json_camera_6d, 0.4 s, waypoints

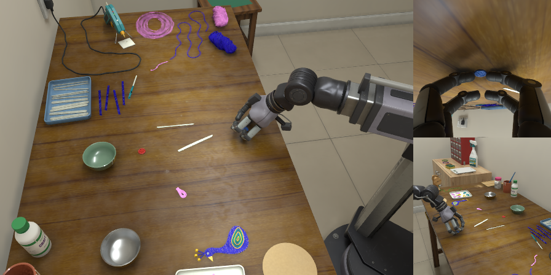R 96 -34 1023, -54 37 76, -37 71 -61, 16, tips 18 -18 130, 18 14 130, -18 11 129, -18 -11 129. Camera 1521, 1 -64 -77
{"arm": {"position": [0.096, -0.034, 1.023], "rotation": [0.755, 0.606, 0.250, -0.366, 0.707, -0.605], "gripper": 0.016, "thumb": [0.018, -0.018, 0.130], "index": [0.018, 0.014, 0.130], "middle": [-0.018, 0.011, 0.129], "ring": [-0.018, -0.011, 0.129]}}

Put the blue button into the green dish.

{"arm": {"position": [0.094, -0.039, 1.017], "rotation": [0.725, 0.623, 0.293, -0.366, 0.709, -0.602], "gripper": 0.001, "thumb": [0.018, -0.016, 0.129], "index": [0.018, 0.011, 0.130], "middle": [-0.018, 0.009, 0.129], "ring": [-0.018, -0.009, 0.129]}}
